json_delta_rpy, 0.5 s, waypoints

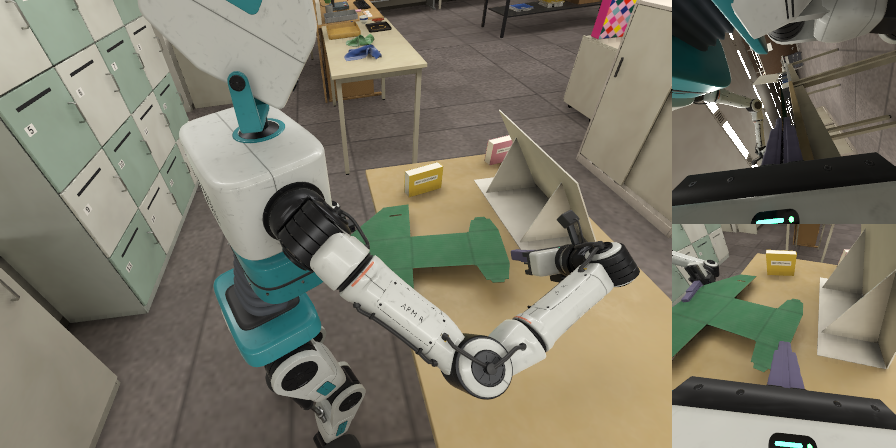R 529 -309 117, 23 72 -65, 93 -35 -6, 0. L 263 17 8, -22 -97 6, 13 -9 -99, 1. Base. Camera -99 -632 776, 33 69 -65, 85 -51 -11

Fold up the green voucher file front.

{"right": {"position": {"x": 44.9, "y": -1.2, "z": -46.2}, "rotation": {"roll": -7.8, "pitch": -0.7, "yaw": 8.5}}, "left": {"position": {"x": -0.1, "y": 0.2, "z": 0.1}, "rotation": {"roll": -0.1, "pitch": -0.1, "yaw": 0.0}, "grip": 0.00}}
